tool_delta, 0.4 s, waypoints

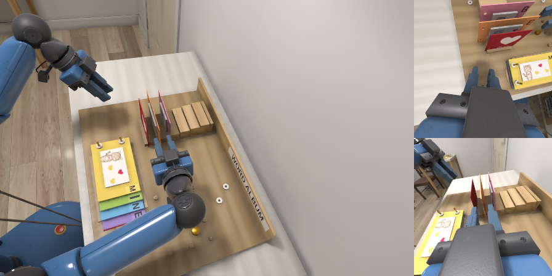R -38 578 368, -32 28 91, 94 -4 35, 24. L -223 568 521, 58 82 0, 0 0 -100, 24. Base. Camera 692, 12 82 56, 99 -14 0

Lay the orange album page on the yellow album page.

R500500545 L500500500 B500500500
